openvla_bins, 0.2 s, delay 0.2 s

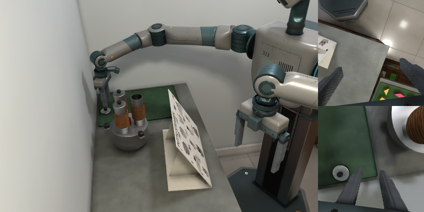R -286 -21 1604, 5 81 58, -19 58 -79, 38. L 295 147 892, 5 81 58, 57 45 -69, 128. Base. Camera 1050, -5 -81 -58

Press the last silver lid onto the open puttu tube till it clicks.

128 128 128 128 128 128 76 128 128 128 128 128 128 255 113 98 128
